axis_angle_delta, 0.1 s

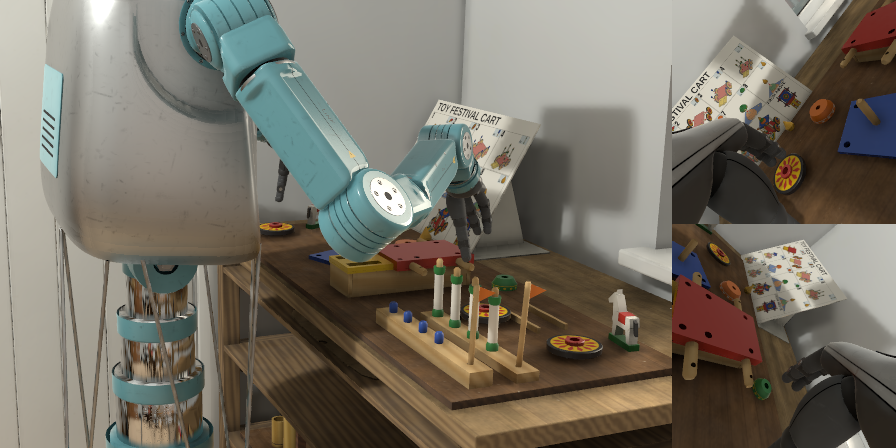R 491 -135 888, 25 1 -97, 66 73 18, 94, tips 15 -7 125, 21 101 126, 4 102 125. L 387 351 879, 13 4 -99, -96 25 -12, 94, tips 15 7 125, 21 -101 126, 4 -102 126. Base. Camera -366 -1599 1307, 38 90 -23, 92 -38 2

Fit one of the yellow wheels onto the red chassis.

right position: -0.4 -2.2 -2.0; rotation: -0.57 -0.06 0.82 9.0; gripper: 9.5; thumb: 0.0 0.0 0.0; index: 0.0 0.0 0.0; middle: 0.0 0.0 0.0
left position: -1.4 4.7 -2.3; rotation: 0.39 0.34 0.86 8.7; gripper: 9.5; thumb: 0.0 0.0 0.0; index: 0.0 0.0 0.0; middle: 0.0 -0.1 0.0
base: 0.0 0.0 0.0
